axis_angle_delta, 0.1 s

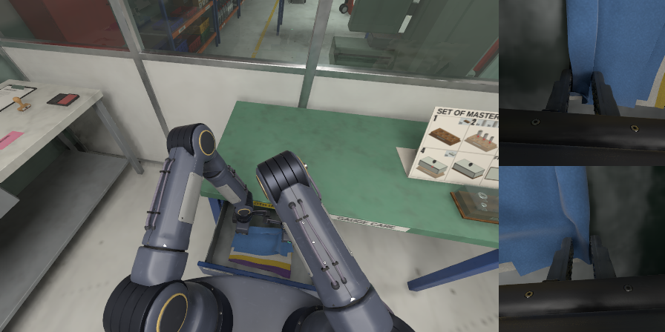R 430 -78 720, 24 -1 -97, 97 6 24, 20. L 410 100 719, -1 0 -100, -100 -4 1, 24. Base. Head 10 50. Camera 50 14 1586, 63 11 -77, 17 -98 0

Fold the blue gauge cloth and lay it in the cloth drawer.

right position: -0.1 0.0 1.1; rotation: 0.84 -0.54 0.01 0.7
left position: 0.0 0.0 0.6
base: 0.0 0.0 0.0
